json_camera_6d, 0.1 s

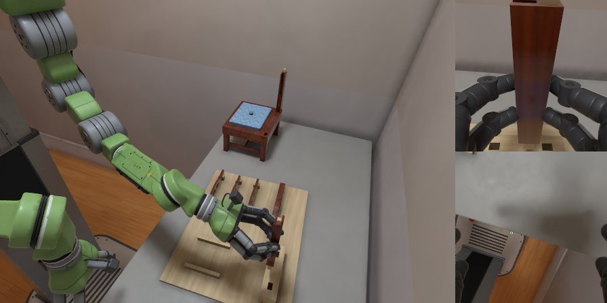R -286 297 590, 1 76 65, -5 65 -76, 126, tips 18 -74 147, 18 74 147, -18 74 147, -18 -74 147. L 101 202 623, 89 46 -1, -32 61 -73, 21, tips 18 19 145, 18 -18 145, -18 -19 146, -18 18 146. Base. Camera 735, 0 -77 -64
{"right": {"position": [-0.286, 0.297, 0.590], "rotation": [0.999, 0.026, -0.040, -0.047, 0.649, -0.759], "gripper": 0.126, "thumb": [0.018, -0.074, 0.147], "index": [0.018, 0.074, 0.147], "middle": [-0.018, 0.074, 0.147], "ring": [-0.018, -0.074, 0.147]}, "left": {"position": [0.101, 0.202, 0.623], "rotation": [0.325, -0.652, -0.685, -0.319, 0.606, -0.728], "gripper": 0.021, "thumb": [0.018, 0.019, 0.145], "index": [0.018, -0.018, 0.145], "middle": [-0.018, -0.019, 0.146], "ring": [-0.018, 0.018, 0.146]}, "base": [0.000, 0.000, 0.000]}

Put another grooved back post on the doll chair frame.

{"right": {"position": [-0.286, 0.296, 0.590], "rotation": [0.999, 0.025, -0.040, -0.047, 0.647, -0.761], "gripper": 0.126, "thumb": [0.018, -0.074, 0.147], "index": [0.018, 0.074, 0.147], "middle": [-0.018, 0.074, 0.147], "ring": [-0.018, -0.074, 0.147]}, "left": {"position": [0.106, 0.158, 0.656], "rotation": [0.325, -0.649, -0.687, -0.327, 0.605, -0.726], "gripper": 0.006, "thumb": [0.018, -0.008, 0.131], "index": [0.018, 0.021, 0.121], "middle": [-0.018, 0.024, 0.119], "ring": [-0.018, -0.024, 0.119]}, "base": [0.000, 0.000, 0.000]}
